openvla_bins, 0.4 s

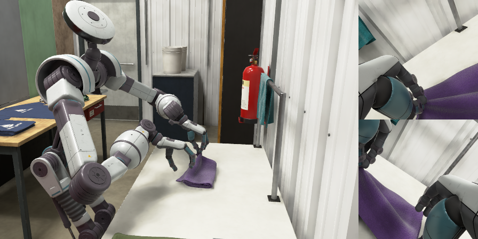R 17 221 1544, 31 93 21, 94 -27 -19, 60, tips 21 18 153, 30 98 154, 6 98 154. L 106 161 1717, 13 96 24, -98 9 16, 0, tips 22 -55 151, 33 -65 154, 6 -65 152. Base. Camera 1502, 0 -97 -26

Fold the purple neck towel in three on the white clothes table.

128 128 128 128 128 128 129 128 128 128 128 128 128 128 128 128 141 111 122 129 127 133 0 128 128 128 128 128 128 128 128 128 128 128 128
